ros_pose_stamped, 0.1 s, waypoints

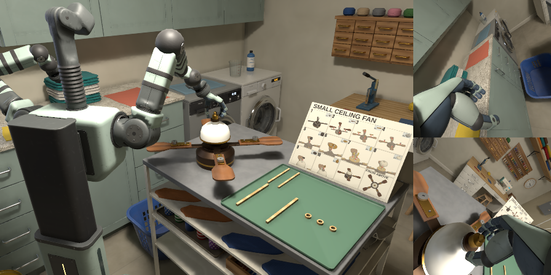R 471 -357 235, 0 0 -100, 55 -84 0, 44, tips 13 11 105, 18 67 105, 4 68 106, -11 68 102. L 424 332 283, 0 0 -100, -99 -17 0, 48, tips 13 -9 104, 17 -70 106, 4 -70 105, -10 -71 103. Base. Camera -764 -667 712, 87 25 -42, 27 -96 -1
right_pose: {position: {x: 0.4705, y: -0.3566, z: 0.2350}, orientation: {x: 0.958, y: 0.286, z: 0.000, w: 0.002}}
right_gripper: {position: 0.0436}
right_thumb: {thumb_x: 0.0128, thumb_y: 0.0113, thumb_z: 0.1046}
right_index: {index_x: 0.0175, index_y: 0.0673, index_z: 0.1052}
right_middle: {middle_x: 0.0038, middle_y: 0.0677, middle_z: 0.1055}
right_ring: {ring_x: -0.0106, ring_y: 0.0682, ring_z: 0.1017}
left_pose: {position: {x: 0.4244, y: 0.3317, z: 0.2826}, orientation: {x: -0.764, y: 0.645, z: -0.003, w: 0.000}}
left_gripper: {position: 0.0480}
left_thumb: {thumb_x: 0.0127, thumb_y: -0.0091, thumb_z: 0.1043}
left_index: {index_x: 0.0173, index_y: -0.0699, index_z: 0.1056}
left_middle: {middle_x: 0.0035, middle_y: -0.0695, middle_z: 0.1052}
left_ring: {ring_x: -0.0105, ring_y: -0.0706, ring_z: 0.1026}
base: {forward: 0.0000, left: 0.0000, turn_left: 0.000}

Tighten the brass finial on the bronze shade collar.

right_pose: {position: {x: 0.4724, y: -0.3567, z: 0.2336}, orientation: {x: 0.848, y: 0.530, z: -0.001, w: 0.001}}
right_gripper: {position: 0.0441}
right_thumb: {thumb_x: 0.0130, thumb_y: 0.0109, thumb_z: 0.1046}
right_index: {index_x: 0.0175, index_y: 0.0675, index_z: 0.1052}
right_middle: {middle_x: 0.0038, middle_y: 0.0678, middle_z: 0.1055}
right_ring: {ring_x: -0.0105, ring_y: 0.0685, ring_z: 0.1017}
left_pose: {position: {x: 0.4261, y: 0.3310, z: 0.2821}, orientation: {x: -0.767, y: 0.641, z: -0.003, w: -0.001}}
left_gripper: {position: 0.0482}
left_thumb: {thumb_x: 0.0128, thumb_y: -0.0082, thumb_z: 0.1041}
left_index: {index_x: 0.0179, index_y: -0.0703, index_z: 0.1048}
left_middle: {middle_x: 0.0033, middle_y: -0.0700, middle_z: 0.1057}
left_ring: {ring_x: -0.0104, ring_y: -0.0707, ring_z: 0.1026}
base: {forward: 0.0001, left: -0.0004, turn_left: 0.000}
